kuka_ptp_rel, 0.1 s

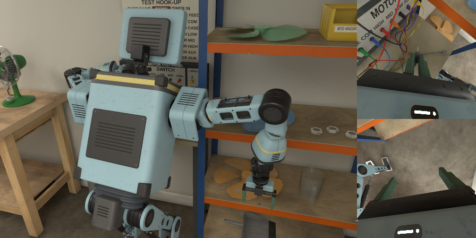R joints 50 115 -97 125 -126 19 -146, 103 -545 713, 0 -1 -100, 0 -100 1, 110. L joints 125 57 -86 130 86 -55 20, 464 116 1013, 36 -56 -75, -84 -54 0, 11. Torso joints 382. Base. Camera -914 -599 1611, 83 35 -44, 37 -93 -3

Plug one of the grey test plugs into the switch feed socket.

R: PTP_REL {A1 -0.08, A2 0.16, A3 0.13, A4 0.10, A5 0.12, A6 -0.06, A7 -0.10}
L: PTP_REL {A1 2.83, A2 -0.67, A3 -0.95, A4 0.48, A5 -3.91, A6 -4.45, A7 10.84}
L: GRIP(0.0)
SET_torso({t1 -0.9})
